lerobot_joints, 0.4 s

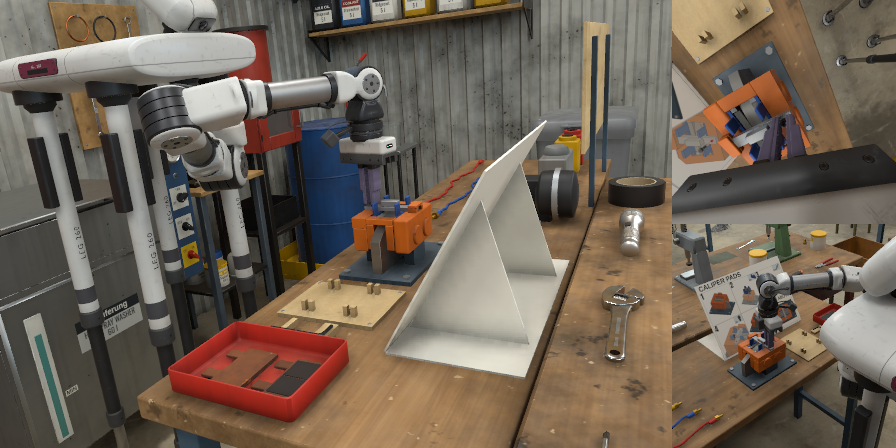R joints 66 112 -75 122 -64 90 163, 620 2 136, 0 0 -100, -97 25 0, 8. Torso joints 581. Base. Camera 1107 -962 400, -49 82 -28, 87 48 -11
{"j1.pos": 66.2, "j2.pos": 112.0, "j3.pos": -75.5, "j4.pos": 121.9, "j5.pos": -64.0, "j6.pos": 90.1, "j7.pos": 163.3, "grip.pos": 8, "t1.pos": 580.6, "forward.pos": 0.0, "left.pos": 0.0, "turn_left.pos": 0.0}

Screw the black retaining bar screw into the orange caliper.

{"j1.pos": 66.4, "j2.pos": 112.0, "j3.pos": -75.3, "j4.pos": 122.0, "j5.pos": -63.9, "j6.pos": 90.1, "j7.pos": 163.3, "grip.pos": 21, "t1.pos": 580.7, "forward.pos": 0.0, "left.pos": 0.0, "turn_left.pos": 0.0}
